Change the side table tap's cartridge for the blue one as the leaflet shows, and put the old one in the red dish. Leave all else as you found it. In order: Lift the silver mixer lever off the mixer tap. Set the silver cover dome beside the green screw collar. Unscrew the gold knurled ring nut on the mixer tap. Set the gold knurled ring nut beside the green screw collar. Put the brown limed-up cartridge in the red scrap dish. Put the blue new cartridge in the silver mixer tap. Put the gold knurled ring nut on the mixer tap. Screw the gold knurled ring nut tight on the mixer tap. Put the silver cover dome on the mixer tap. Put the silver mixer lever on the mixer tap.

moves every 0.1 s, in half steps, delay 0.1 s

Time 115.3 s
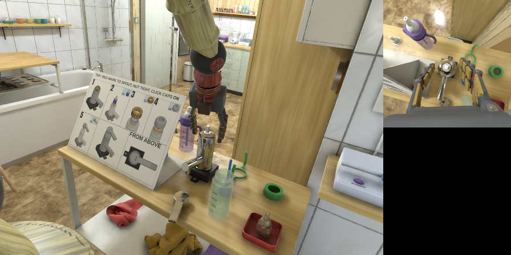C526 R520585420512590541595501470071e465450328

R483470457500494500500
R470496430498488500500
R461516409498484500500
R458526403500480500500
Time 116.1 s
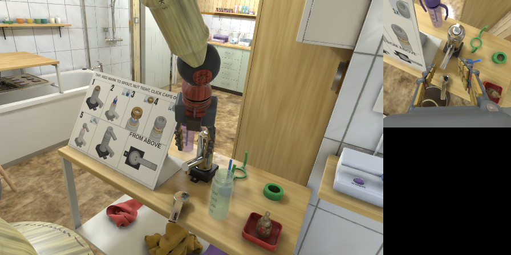C526 R508588393504590543599500489062e456448311

R477586448500480500500
R487586466500484500500
R494568482498490500500
R498544491
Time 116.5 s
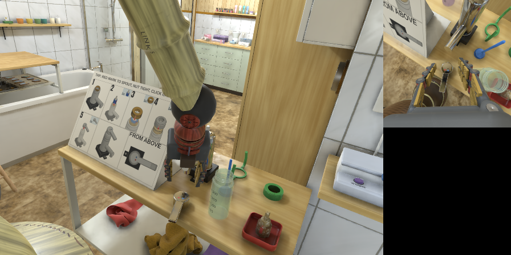C526 R503605382498590543600501503062e459458311

R499518496
R497504495
hold
hold
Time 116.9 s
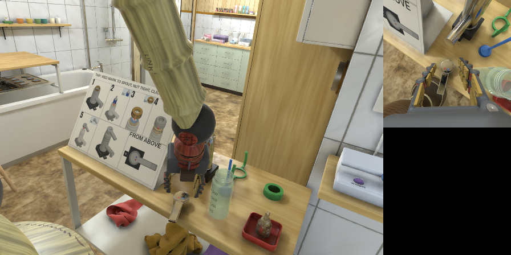C526 R503611382498591542600500505062e461461312

hold
R500506498
R498514498
R498528498502500500500
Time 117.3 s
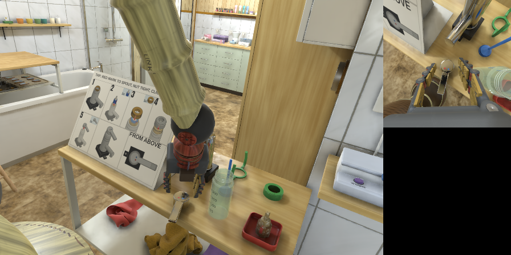C526 R503612382498591542600500504062e461462312

R500534498
R498530498
R498518498500500498500
R498506498
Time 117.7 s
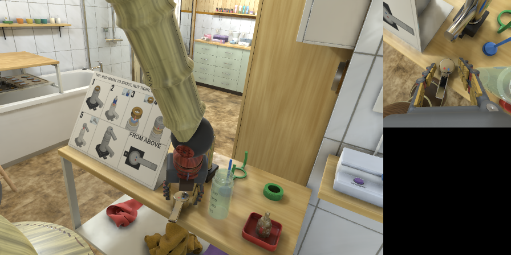C526 R503619382497590543600501505062e463467314

hold
hold
R498498498500500500472
hold
